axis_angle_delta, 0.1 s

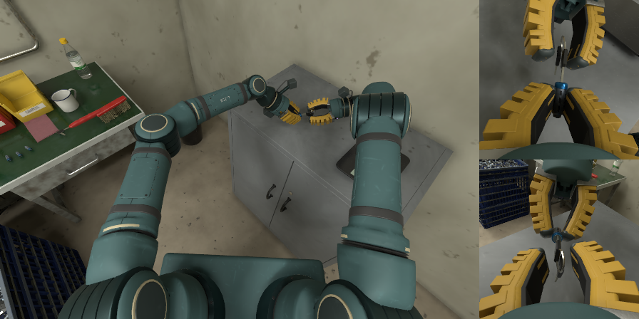R 665 -231 84, 2 94 -35, 94 10 32, 25. L 662 -174 76, -1 -82 -58, -100 2 -1, 10. Camera 81 3 641, 56 2 -83, 4 -100 0

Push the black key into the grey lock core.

right position: 0.0 0.0 0.0; gripper: 0.1
left position: 0.0 0.0 0.0; gripper: 0.9
